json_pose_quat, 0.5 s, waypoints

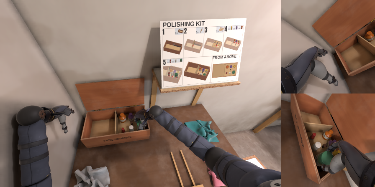R 542 -83 124, -1 -6 -100, 77 64 -4, 45, tips 16 16 124, 24 76 126, 7 76 125, -10 43 56, -22 42 51. L 529 306 278, 0 0 -100, -100 0 0, 96, tips 15 12 123, 21 -106 124, 4 -106 125, -13 -107 122, -28 -104 102. Base. Head -10 44. Camera 131 -14 808, 71 -12 -70, -17 -99 0
{"right": {"position": [0.542, -0.083, 0.124], "rotation": [0.008, 0.422, 0.906, -0.026], "gripper": 0.045, "thumb": [0.016, 0.016, 0.124], "index": [0.024, 0.076, 0.126], "middle": [0.007, 0.076, 0.125], "ring": [-0.010, 0.043, 0.056], "little": [-0.022, 0.042, 0.051]}, "left": {"position": [0.529, 0.306, 0.278], "rotation": [0.000, 0.707, -0.707, 0.000], "gripper": 0.096, "thumb": [0.015, 0.012, 0.123], "index": [0.021, -0.106, 0.124], "middle": [0.004, -0.106, 0.125], "ring": [-0.013, -0.107, 0.122], "little": [-0.028, -0.104, 0.102]}, "base": [0.000, 0.000, 0.000], "head": [-0.166, 0.770]}

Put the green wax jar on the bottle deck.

{"right": {"position": [0.542, -0.083, 0.119], "gripper": 0.031, "thumb": [0.018, 0.043, 0.118], "index": [0.023, 0.063, 0.123], "middle": [0.006, 0.064, 0.122]}, "left": {"position": [0.528, 0.306, 0.278]}}
